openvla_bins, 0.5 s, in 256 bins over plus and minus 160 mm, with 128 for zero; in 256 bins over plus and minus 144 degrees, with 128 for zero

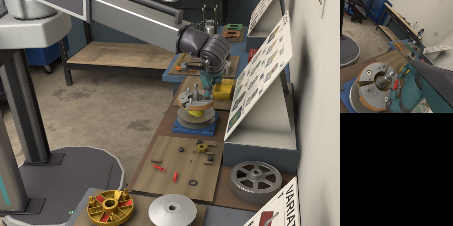R 119 -62 1197, 5 84 54, 0 -54 84, 14, tips 17 23 104, 17 72 105, 7 33 70, -8 29 64, -17 31 57. Base. Camera 660, -4 -87 -50

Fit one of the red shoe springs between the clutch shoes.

129 132 129 128 129 128 2 128 128 128 128 128 128 128 128 128 128 128 128 128 128 128 128 128 128
